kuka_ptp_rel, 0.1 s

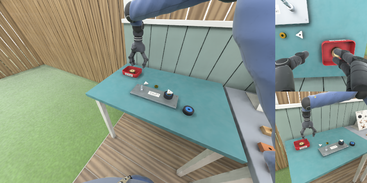R joints 125 -4 -122 70 -70 43 94, 853 158 123, 2 -1 -100, 37 93 0, 77, tips 0 -51 177, 15 49 178, -15 49 178. Torso joints 450. Camera 139 16 454, 74 15 -65, 20 -98 0

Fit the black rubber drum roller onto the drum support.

PTP_REL {A1 0.61, A2 2.60, A3 0.73, A4 4.21, A5 0.37, A6 -1.10, A7 4.29}
